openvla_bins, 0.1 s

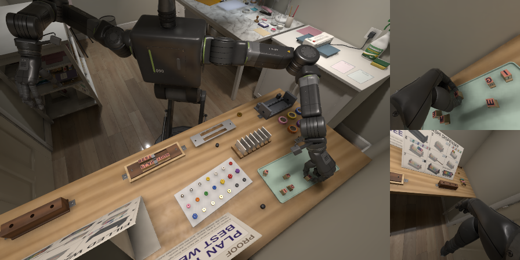R -547 -132 657, 0 59 81, -15 80 -58, 96, tips 15 -12 123, 21 106 124, 4 106 125, -13 107 122, -28 104 102. L 454 184 689, 2 61 79, -58 -64 51, 3, tips 15 -33 124, 16 -59 126, 6 -43 74, -10 -40 66, -22 -39 59. Base. Camera 694, 0 -59 -81

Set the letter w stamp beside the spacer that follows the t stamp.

128 128 128 128 128 128 255 128 128 128 128 128 128 128 128 128 128 128 128 128 128 128 128 128 128 128 128 128 0 128 126 127 128 129 128 128 128 128 128 128 128 128 128 128 128 128 128
